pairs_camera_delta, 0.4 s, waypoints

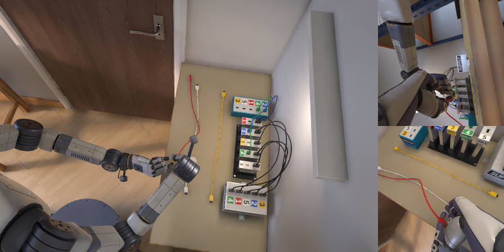R -52 125 1169, -63 -15 76, 72 25 64, 3, tips 18 34 106, 18 60 108, 6 45 62, -10 44 56, -22 42 50. L -83 144 1152, 87 -29 40, -49 -50 71, 11, tips 15 -28 124, 15 -65 125, 6 -44 74, -10 -40 66, -21 -39 59. Base. Camera 2000, 4 -40 -91

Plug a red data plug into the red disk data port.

R: position x=+0 y=+0 z=+0 grip=-3 thumb thumb_x=+1 thumb_y=+7 thumb_z=-3 index index_x=+1 index_y=-7 index_z=-4 middle middle_x=+0 middle_y=+0 middle_z=+0 ring ring_x=+0 ring_y=-1 ring_z=+0 little little_x=+0 little_y=+0 little_z=+0 | L: position x=+16 y=-7 z=+8 rotation rx=-4.0 ry=-0.8 rz=-0.8 grip=-6 thumb thumb_x=+1 thumb_y=-6 thumb_z=-2 index index_x=+1 index_y=+7 index_z=-2 middle middle_x=+0 middle_y=+0 middle_z=+0 ring ring_x=+0 ring_y=+0 ring_z=-1 little little_x=-1 little_y=+0 little_z=+0 | base forward=+0 left=+0 turn_left=+0.0
